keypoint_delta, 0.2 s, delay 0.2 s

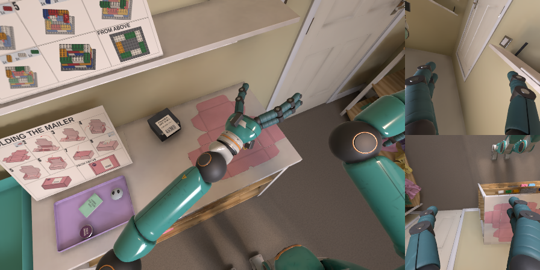R 582 515 303, 0 100 0, -91 0 -40, 126, tips 0 -75 146, 12 74 147, -12 74 147. L 162 399 344, 63 -18 76, -67 38 64, 126, tips 0 75 145, 12 -74 147, -12 -74 147. Base. Camera 891, -1 87 49, 100 1 0

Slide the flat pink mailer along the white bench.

R500501500500499500500499500 L479565500426609478473576585 B500500500
